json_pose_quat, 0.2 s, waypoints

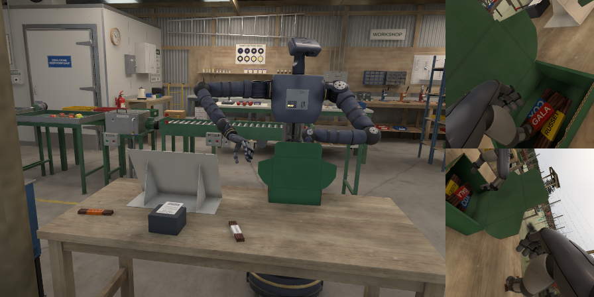R 505 -256 204, 52 8 -85, 28 92 25, 48, tips 16 16 125, 21 79 125, 4 79 125, -13 79 121, -27 81 109. L 415 10 117, 3 1 -100, -93 37 -2, 37, tips 15 -21 124, 21 -73 125, 4 -73 125, -12 -73 121, -28 -76 110. Base. Camera 2013 -104 611, -96 -16 -23, -17 99 2
{"right": {"position": [0.505, -0.256, 0.204], "rotation": [0.256, 0.173, 0.947, 0.087], "gripper": 0.048, "thumb": [0.016, 0.016, 0.125], "index": [0.021, 0.079, 0.125], "middle": [0.004, 0.079, 0.125], "ring": [-0.013, 0.079, 0.121], "little": [-0.027, 0.081, 0.109]}, "left": {"position": [0.415, 0.010, 0.117], "rotation": [0.017, -0.559, 0.829, -0.003], "gripper": 0.037, "thumb": [0.015, -0.021, 0.124], "index": [0.021, -0.073, 0.125], "middle": [0.004, -0.073, 0.125], "ring": [-0.012, -0.073, 0.121], "little": [-0.028, -0.076, 0.110]}, "base": [0.000, 0.000, 0.000]}

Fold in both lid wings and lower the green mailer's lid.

{"right": {"position": [0.510, -0.251, 0.206], "rotation": [0.274, 0.093, 0.954, 0.082], "gripper": 0.047, "thumb": [0.015, 0.017, 0.125], "index": [0.021, 0.078, 0.125], "middle": [0.004, 0.078, 0.125], "little": [-0.027, 0.080, 0.109]}, "left": {"position": [0.410, 0.022, 0.127], "rotation": [0.046, -0.500, 0.865, -0.027], "ring": [-0.012, -0.074, 0.121]}}
